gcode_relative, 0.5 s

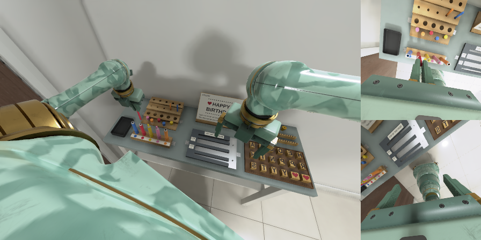R 347 25 1130, 0 0 -100, 0 -100 0, 110. L 319 455 1033, 17 7 -98, 36 -93 0, 7. Base. Camera 92 44 1488, 50 36 -79, 59 -81 0

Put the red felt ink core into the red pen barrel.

T2 G91 G1 X-8.7 Y-1.8 Z-11.4 A0.0 B0.0 C0.0 S4.3
